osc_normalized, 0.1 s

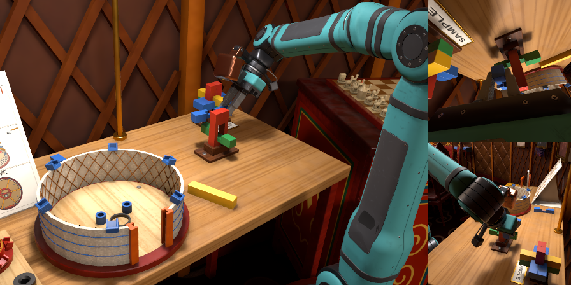R 538 -171 108, 27 55 -79, -90 44 0, 23. Camera -9 819 611, 44 -76 -48, -84 -53 7

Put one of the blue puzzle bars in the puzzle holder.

[0.002, 0.001, 0.002, 0.003, -0.005, 0.008, 1.00]
